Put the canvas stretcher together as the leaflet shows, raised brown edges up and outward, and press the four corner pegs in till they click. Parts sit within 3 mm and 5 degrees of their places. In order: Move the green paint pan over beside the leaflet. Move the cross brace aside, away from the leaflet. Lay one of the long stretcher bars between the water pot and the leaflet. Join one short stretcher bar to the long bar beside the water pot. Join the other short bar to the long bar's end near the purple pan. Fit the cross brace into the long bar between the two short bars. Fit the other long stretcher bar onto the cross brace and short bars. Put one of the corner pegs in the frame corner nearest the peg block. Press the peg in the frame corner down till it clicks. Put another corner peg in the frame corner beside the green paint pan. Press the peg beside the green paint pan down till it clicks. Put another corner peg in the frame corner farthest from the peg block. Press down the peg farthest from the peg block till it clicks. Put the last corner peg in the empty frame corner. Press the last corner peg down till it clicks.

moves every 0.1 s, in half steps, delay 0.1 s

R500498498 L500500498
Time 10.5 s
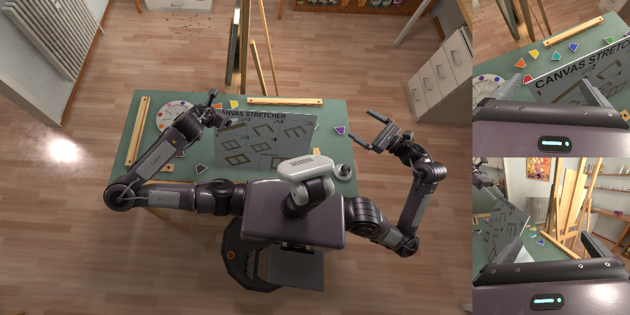C566 R617704376427507568565479573110e655744269 L486710390537573557582503444110e412683299

R500494498 L500496498
R500486498e500486500 L500484498e500486502
R500472498e500470498 L499472496e500470498
R499460496e500460500 L499460496e500460500
R499450496e503456503 L499450496e500462508
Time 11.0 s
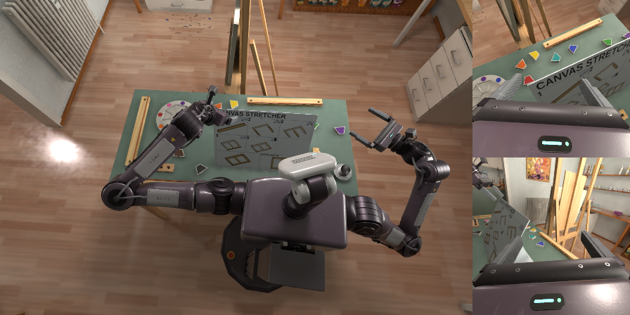C566 R617699376427507568565479573110e655740269 L486705390537573557583503444110e412680299

R500448498e505454505 L500448498e500462510
R500454498e503458503 L500454500e499462506
R500460498e500460502 L498460498e500462502
R500460498e500460500 L499460496e500462500
R500460498e500460500 L499460496e500460502
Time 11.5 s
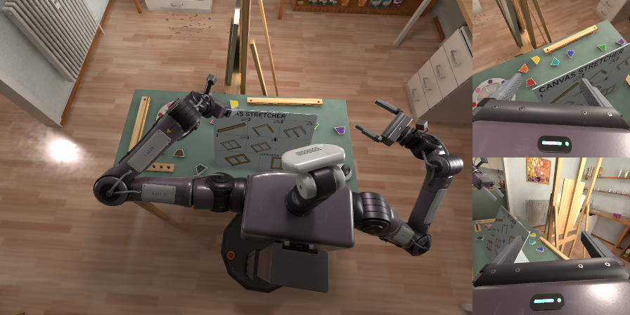C566 R617687376427507568565479573110e655729270 L486692390537573557582503444110e412669300

R500460498e500460500 L500460498e500460502
R500462498e500460500 L500462498e500460500
R500462498e500460500 L498462498e500462500
R499460496e500460500 L498460498e500462502
R499460496e500460500 L500460498e500462502
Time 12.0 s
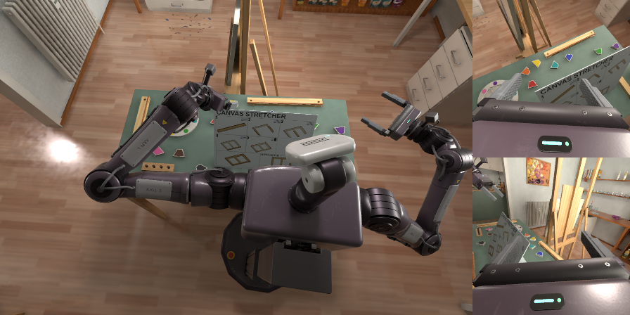C566 R617676376427507568565479573110e655718270 L486682390537573557583503444110e412657300

R500464498e500462498 L499464496e500462500
R500474498e495466495 L499474496e501462494
R500486498e497480497 Le501476496
hold
L500498498
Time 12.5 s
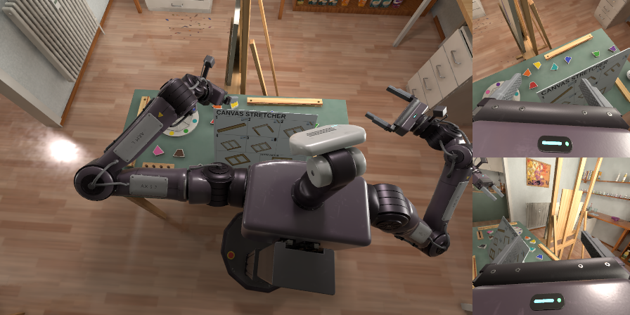C566 R617669376427507568565479573110e655709269 L486675390537573557583503444110e412648299

L500496498
hold
R499498496
B497496506
B491486518
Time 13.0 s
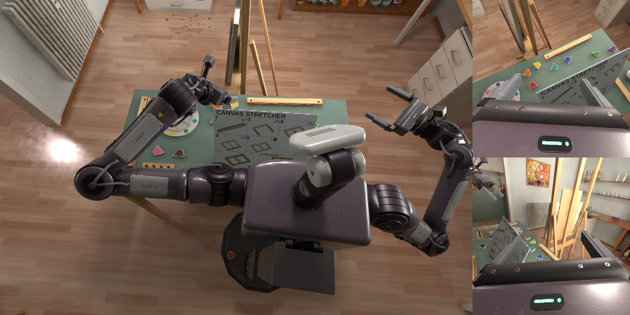C566 R617669376427507568565479573110e655709269 L486675390537573557583503444110e412648299

B484475532
B478465545
R512498489 B474456556
B471450563
B469447566
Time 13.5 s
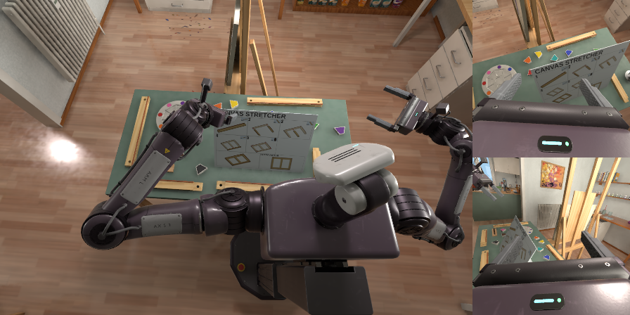C566 R616669374417507555553479582110e668709274 L485675367527573563591503458110e424648270

B469448567
B471450565
B474455558
B477462548
B482471537
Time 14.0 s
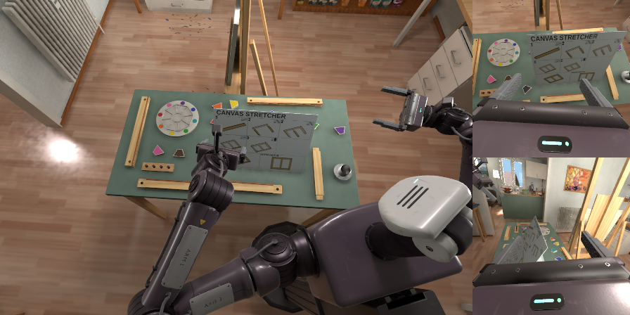C566 R617669372406507534532479593110e691709288 L491675334511573567598503480110e455648224

B489482524
B496493510
hold
hold
hold
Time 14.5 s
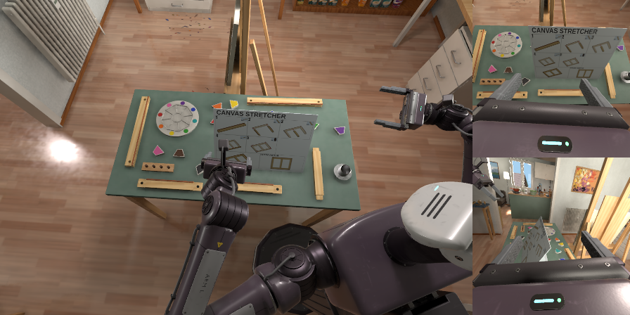C566 R616669372404507528526479594110e698709294 L493675326507573568599503486110e468648211

hold
hold
hold
hold
hold
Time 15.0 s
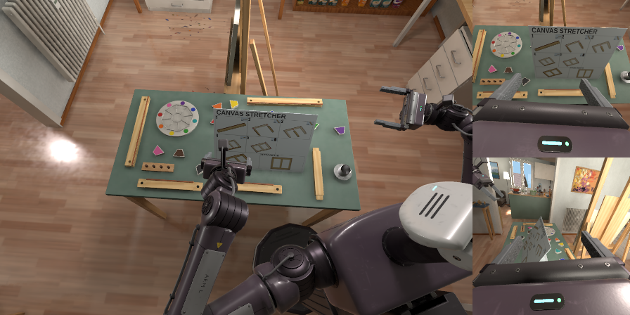C566 R617669372404507528526479594110e698709293 L493675326507573568599503486110e468648211

hold
R495520507497500497460 L494520501502498500500
R490544519494502493460 L489544506504498499500
R484566528494502489460 L486564509504498499500
R481580535491502488500 L481580508506496499500
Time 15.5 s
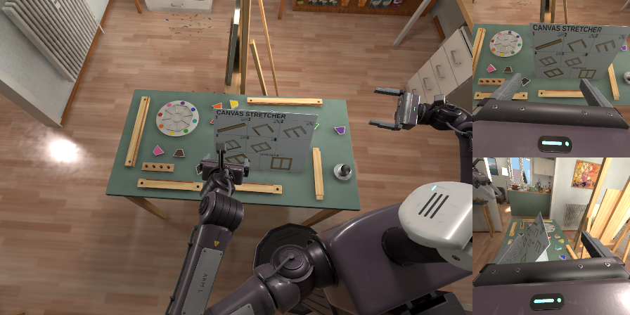C566 R615676375405511528526481595110e698708293 L491682327507572569599502487110e469648209

R477588538489502486500 L480590504508494498500
R478590540491502486460 L481592498508494498500
R480592539491502486500 L482592492506496499500
R479592537490504484500 L485594487506496499500
R479592537490504484500e494486540 L488594482506496499500
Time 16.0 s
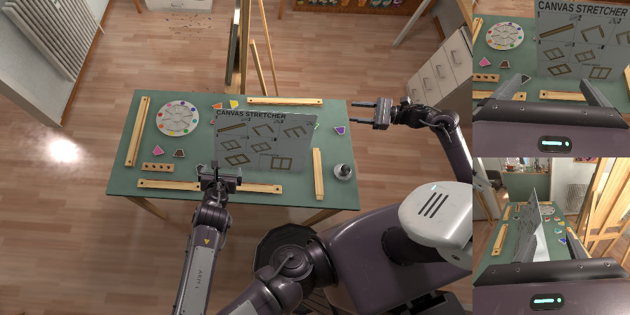C566 R608701387408527528525487596054e701702299 L486707328505568573600501492110e473644204

R479592537489502486500e487494546 L489592476506494499500
R479592537491502486500e479502547 L492590471508494498500
R479592537491502486500e472510549 L495590466508496498500
R479592537491500486500e463516549 L496584464506496499500
R481592535491500486500e457520548 L498576464506496499500
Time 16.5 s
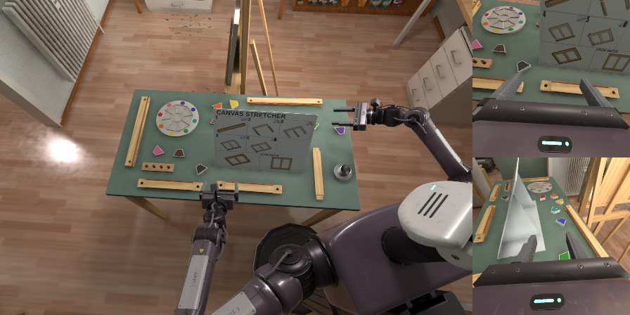C566 R602727398413542526525492597054e697701311 L484733321503564577600500496110e472643206

R481592535491500486500e450522545 L500560469
R481592535491500486500 L501542475502498500500
R482588532491502486500 L501522485
R484580530491502488500
R487564523494500491500
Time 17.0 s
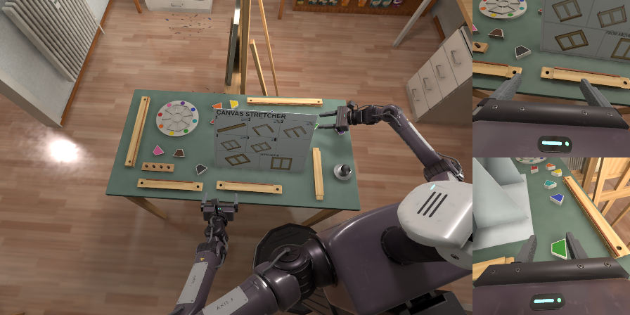C566 R597753408419555521524498597054e684706323 L483745315501562579600500499110e469647210

R491546516496500493500
R497522507
R500504500500500498500
hold
hold
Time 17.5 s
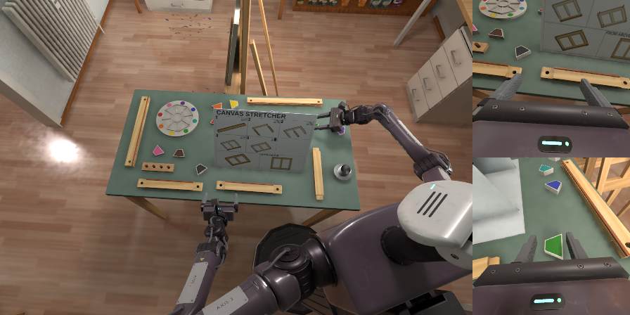C566 R595761411421559519524500597054e677707329 L483745315501562579600500499110e469647210

L502498500
hold
R503498497
L504498499
hold
hold
